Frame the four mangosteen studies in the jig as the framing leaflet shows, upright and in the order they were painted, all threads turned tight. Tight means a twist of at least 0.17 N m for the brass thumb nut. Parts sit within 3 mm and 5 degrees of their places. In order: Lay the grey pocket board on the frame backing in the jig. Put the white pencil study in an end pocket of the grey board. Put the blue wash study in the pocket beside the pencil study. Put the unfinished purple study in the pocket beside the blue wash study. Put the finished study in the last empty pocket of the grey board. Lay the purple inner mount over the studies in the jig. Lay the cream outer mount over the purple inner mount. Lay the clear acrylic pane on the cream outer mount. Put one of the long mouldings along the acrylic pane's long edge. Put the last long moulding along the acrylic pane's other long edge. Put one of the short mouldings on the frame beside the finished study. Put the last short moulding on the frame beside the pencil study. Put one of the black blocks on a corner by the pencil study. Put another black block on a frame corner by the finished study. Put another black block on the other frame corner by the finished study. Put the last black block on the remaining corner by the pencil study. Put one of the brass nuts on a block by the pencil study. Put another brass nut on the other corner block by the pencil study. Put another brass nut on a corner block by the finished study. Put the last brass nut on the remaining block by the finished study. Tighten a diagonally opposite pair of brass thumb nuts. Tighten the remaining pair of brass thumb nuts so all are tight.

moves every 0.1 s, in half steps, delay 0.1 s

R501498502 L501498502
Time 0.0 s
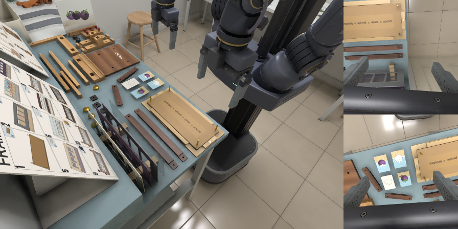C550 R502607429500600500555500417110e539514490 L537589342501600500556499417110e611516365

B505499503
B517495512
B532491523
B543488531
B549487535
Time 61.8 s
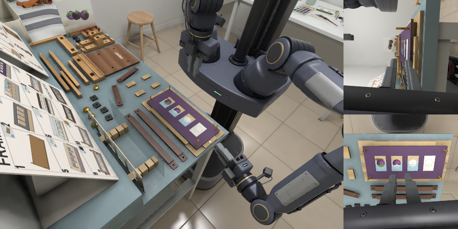C550 R529610388500600500573500431014e514511454 L552652338455508589493599488013e614581308

L455494462476502527500
L456494464476500529500
L455492462476500529500
L454492460476500529500
L454494460476500529500
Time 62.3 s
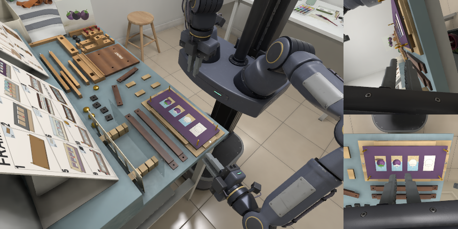C550 R529610388500600500573500431014e514511454 L540650327453515587467589467013e610584307

L455494462475500528500
L455492462476500527500
L454492460475500528500
L454492460476500529500
L454492460476500529500
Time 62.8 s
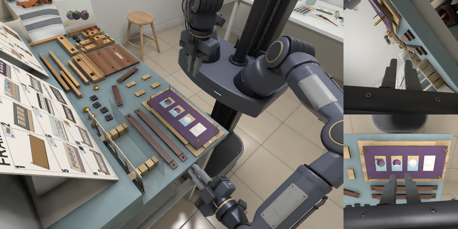C550 R529610388500600500573500431014e514511454 L527649315449522583446567449013e604588307

L455494462475500528500
L454492460475500528500
L454492460475498528500
L455492462478498528500
L454492460476500529500
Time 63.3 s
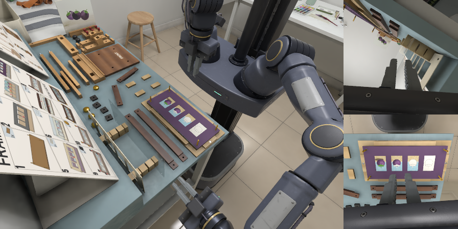C550 R529610388500600500573500431014e514511454 L515647304443525578431537437013e595595307

L452492461475500528500
L453492463476500527500
L457492480482500523500
L457494496485500517500
L464496513492500510500
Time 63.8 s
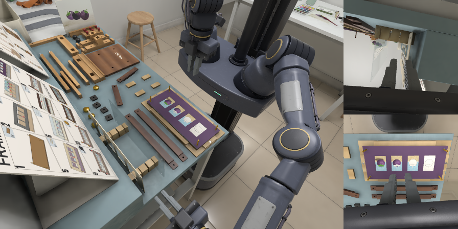C550 R529610388500600500573500431014e514511454 L502646295437526573425507434013e583602311

L473496521
L487498517
hold
hold
hold
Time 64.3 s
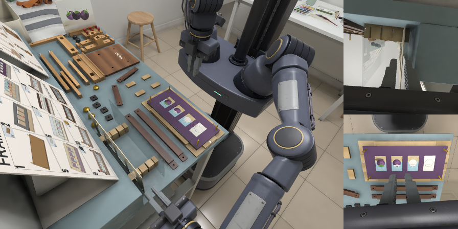C550 R529610388500600500573500431014e514511454 L498646298436525573425503434013e582601311

L497498507
L491498513
L486498518
L482498523
L481496526
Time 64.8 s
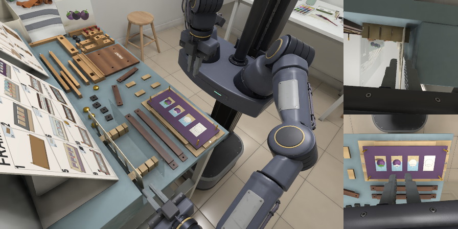C550 R529610388500600500573500431014e514511454 L495646301436526573425503434013e582600311

L480498524
L486498518
L491498515
hold
hold
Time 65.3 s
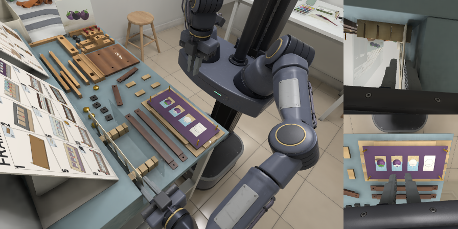C550 R529610388500600500573500431014e514511454 L491646305436526573425503434013e582599311

hold
L499498503500500500487
hold
hold
hold
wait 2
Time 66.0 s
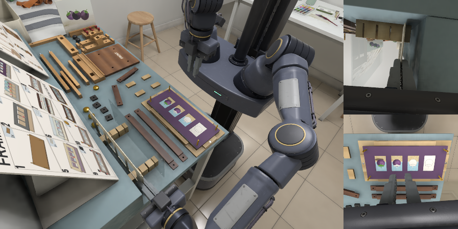C550 R529610388500600500573500431014e514511454 L491646305436525573425503434001e582599311

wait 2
L502484503
L502466503
L501438502
L499416503
L499402503
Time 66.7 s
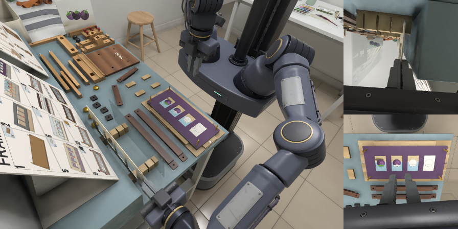C550 R529610388500600500573500431014e514511454 L491637305436526573425503434001e584590310

L498396501
L498400501502500499500
L500406504
L512428511507500493500
L523452521513500487500
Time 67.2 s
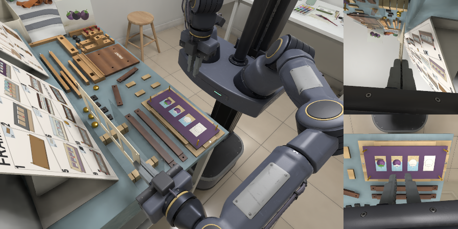C550 R529610388500600500573500431014e514511454 L491611305436526573426505433001e588575310

L534480531518500479500
L542498540523500476500
L546508544525502472500
L548512543525502472500
L546510544525500472500
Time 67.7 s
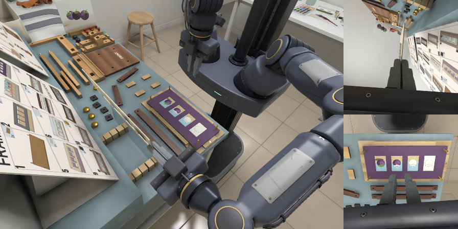C550 R529610388500600500573500431014e514511454 L501608314442525578430534437001e597567310

L546508544525500472500
L548508543524502473500
L548508543525502472500
L546510544525502472500
L545512542524500473500
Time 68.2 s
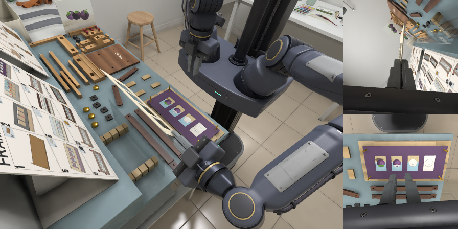C550 R529610388500600500573500431014e514511454 L514611325448520583443564449001e605562312

L545520542524500473500
L546526544525502472500
L546538544525502472500
L548548546524500473500
L549554545524500473500
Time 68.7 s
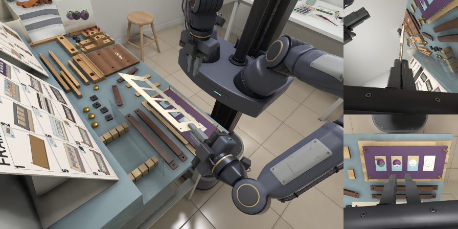C550 R529610388500600500573500431014e514511454 L526619336452513587463587467001e610563312

L549558545525500472500
L546558544524500473500
L548556546524502473500
L548556546524502473500
L544554541523500476500
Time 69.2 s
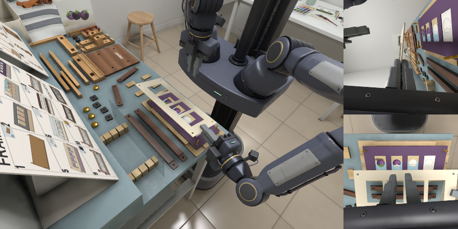C550 R529610388500600500573500431014e514511454 L540635348455504589487599489001e613571309

L532550532517500482500
L523546521510500486500
L509534511
L503524505501500497500
hold
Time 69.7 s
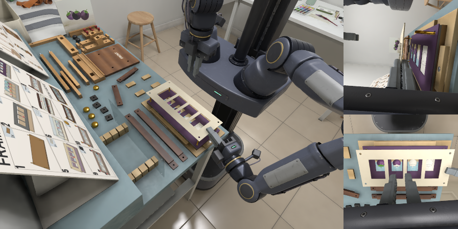C550 R529610388500600500573500431014e514511454 L546647354455500589500600500001e613580308

L501502502
hold
L499498503
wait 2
L502502503
L504506502
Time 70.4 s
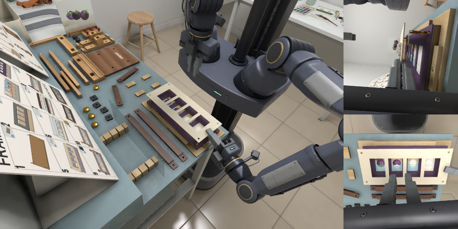C550 R529610388500600500573500431014e514511454 L546648354455500589500600500001e613581307

L502506503
L499504503
L499506503
L501508502
L501510502497500499500
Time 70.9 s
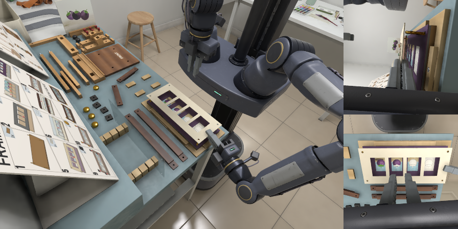C550 R529610388500600500573500431014e514511454 L547650354455500589500600500001e613582307

L501512502495500496500
L499512503495500496500
L499508503495500496500e488494500
L501504502
hold
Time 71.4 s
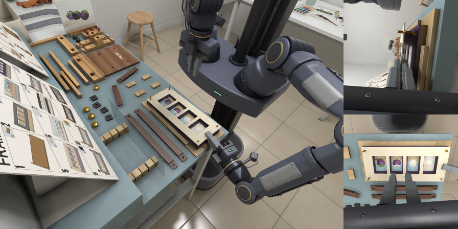C550 R529610388500600500573500431014e514512454 L547653354455505589503600496001e611582307

hold
hold
L499498503500500500512
hold
hold
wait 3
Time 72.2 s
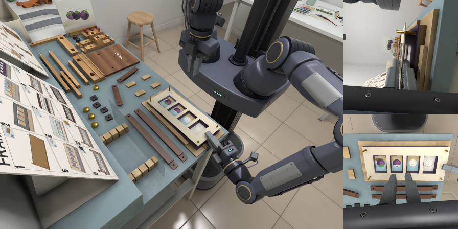C550 R529610388500600500573500431014e514512454 L547653354455505589504600496013e611582307

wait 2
L503500498
L507498493
L512498490
L518498484
L526496474
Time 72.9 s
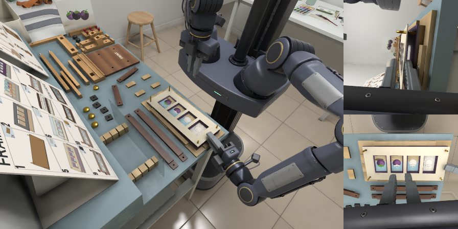C550 R529610388500600500573500431014e514512454 L549653352455505589504600496013e612581307

L532492464498500501500
L528492459494502506500
L517492459490502511503
L497492464486500518500
L478492469480500524500
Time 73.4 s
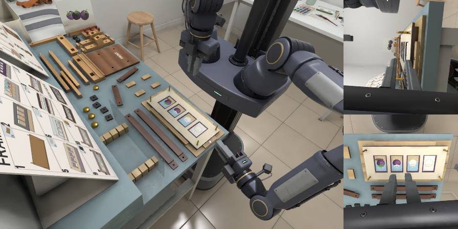C550 R529610388500600500573500431014e514512454 L555652341455507589498600491013e616580308

L468494471476502527500
L466494472475502528500
L466494472476500529500
L466494472476500529500
L466494472476500527500
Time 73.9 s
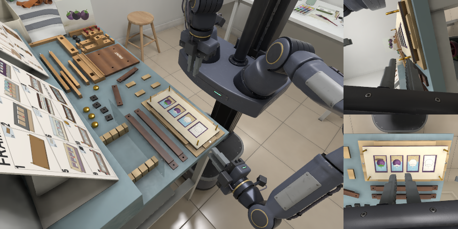C550 R529610388500600500573500431014e514512454 L546650332453514587472591470016e614581308

L466492472475500528500
L468492471476500529500
L468494471476500529500
L466494472476500527500
L463492471475500528500
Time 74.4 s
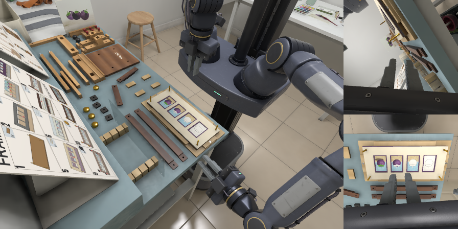C550 R529610388500600500573500431014e514512454 L537649324449520584450572452016e613582307

L466492472475502528500
L466494472475500528500
L466494472476500529500
L466492469476500529500
L468492471476500527500
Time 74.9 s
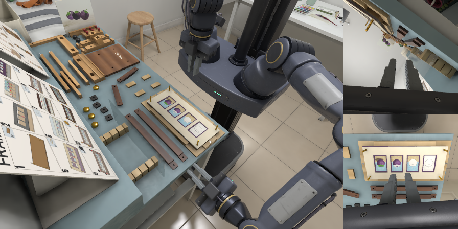C550 R529610388500600500573500431014e514512454 L527648315444524579433544439016e610586307

L466492472475500528500
L464492473475500528500
L464490473476500527500
L465492486482500523500
L465494501486500518500
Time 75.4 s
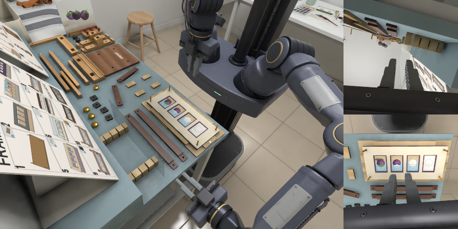C550 R529610388500600500573500431014e514512454 L518646307438526574426511434016e606590307

L467496516
L474498523497500502500
L487498517
hold
hold
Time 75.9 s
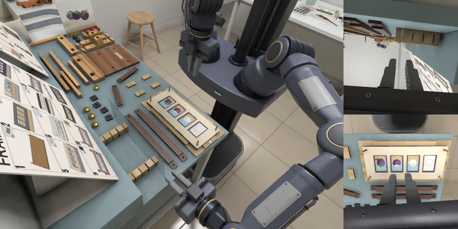C550 R529610388500600500573500431014e514512454 L511646310436526573425503434016e604590307

hold
L497498507
L493498511
L486498518
L482498523
L479498527
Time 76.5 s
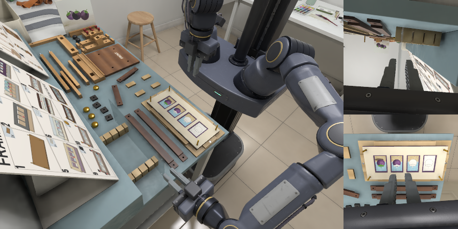C550 R529610388500600500573500431014e514512454 L509646313436526573425504433016e603590307

L480498524
L484498520
L490498514
L496498509
hold
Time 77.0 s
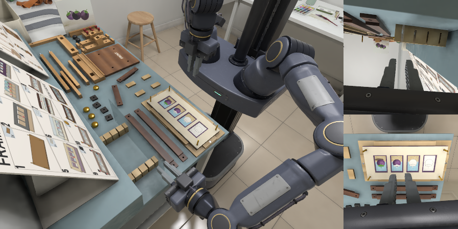C550 R529610388500600500573500431014e514512454 L505646317436526573425504434016e602589307

hold
L500498500500500500484
hold
hold
hold
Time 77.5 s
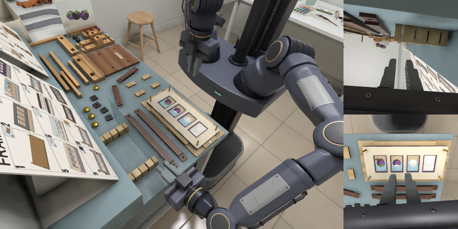C550 R529610388500600500573500431014e514512454 L505645317436526573425504434002e602589307

hold
hold
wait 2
L499482503
L499462503
L502438503502500499500
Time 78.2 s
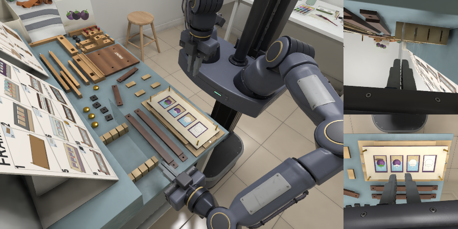C550 R529610388500600500573500431014e514512454 L505642317437526573425504434002e602587307

L504424507505500497500
L515440517512500490500
L526464526521500480500
L534484531525500475500
L535490533525500472500
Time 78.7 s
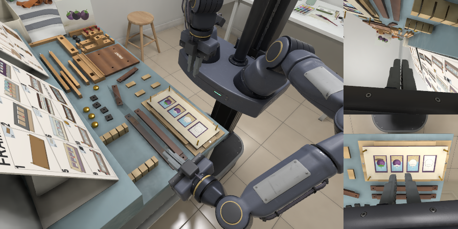C550 R529610388500600500573500431014e514512454 L510630322440525576428523435002e606576308

L536494534527500471500
L536494534527502471500
L536494534528502473500
L536494534528500473500
L537496533525500472500
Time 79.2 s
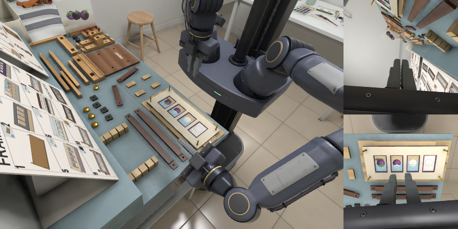C550 R529610388500600500573500431014e514512454 L520629330446521582439557445002e610571309

L537496533525502472500
L536500534527502471500
L537506536527500471500
L537514536527500471500
L537520536527502471500
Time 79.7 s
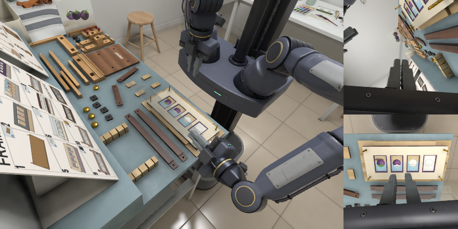C550 R529610388500600500573500431014e514512454 L530630339451515586458583462002e612568310

L537524536525502472500
L537526536525500472500
L538528535527500471500
L538528535527500471500
L537528536526500474500
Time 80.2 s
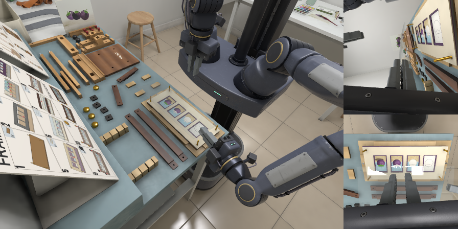C550 R529610388500600500573500431014e514512454 L540638348454506589483597485002e613572309

L535528533525500475500
L527530528519500478500
L519532519512500485500
L509530511506502494500
L503522505
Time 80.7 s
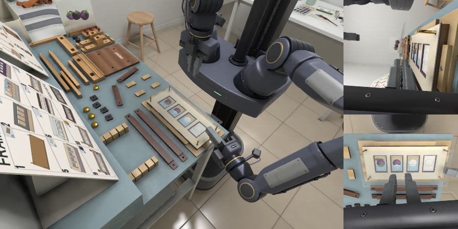C550 R529610388500600500573500431014e514512454 L546646354455500589500600500002e613579308

L499512503
hold
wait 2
L501500502
L502504503
L502504503
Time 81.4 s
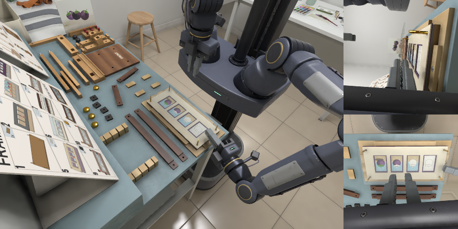C550 R529610388500600500573500431014e514512454 L546648354455500589500600500002e613581307

L501504502
L501506502
L499508503
L499508503499500498500
L501510502498500497500
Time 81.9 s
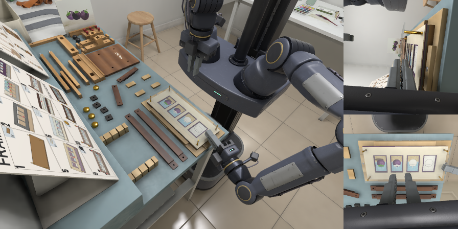C550 R529610388500600500573500431014e514512454 L546651354455500589500600500002e612583307

L501510502495500496500
L499508503
L499502503497500499500
hold
hold
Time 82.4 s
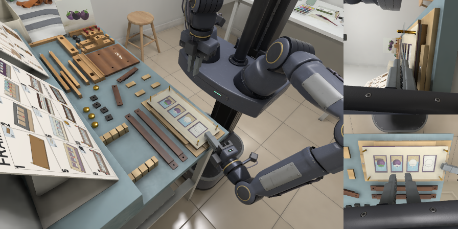C550 R529610388500600500573500431014e514512454 L546653354455505589503600496002e612582307

hold
L499498503500500500511
hold
hold
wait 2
L501500502
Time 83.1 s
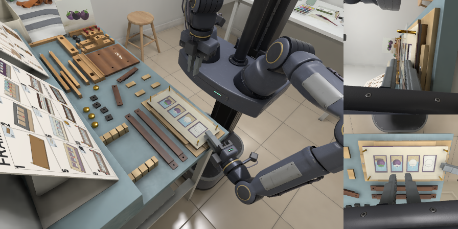C550 R529610388500600500573500431014e514512454 L546653354455505589503600496013e612582307

hold
hold
hold
R496502500500496500522 L503498498
R492506495500490500500 L508498495
R487514487500484500500 L512496490
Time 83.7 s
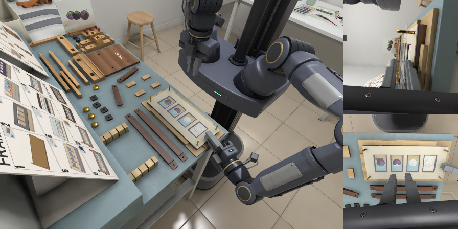C550 R528611387500600500575500434014e513512453 L547653353455505589503600496013e612582307

R481520481500476500500 L517496482
R473526476500470500500e474516467 L525496472
R471530473500464500500e469520463 L535494466499500498500
R470530471498464501500 L537488465493500497500
R470530471498462501500 L536482468487500494500
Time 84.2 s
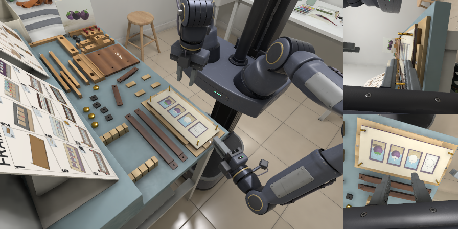C550 R521618380500600500591500457036e507516444 L555652345455507589504600494013e616579308

R468532471500462500500 L531476478478502490500
R468532471500464500500 L525472487471502488500
R470530471498464501500 L521470492468502487500
R470530471498462501500 L522468493467502485500
R468530471498464501500 L521468492466502483500
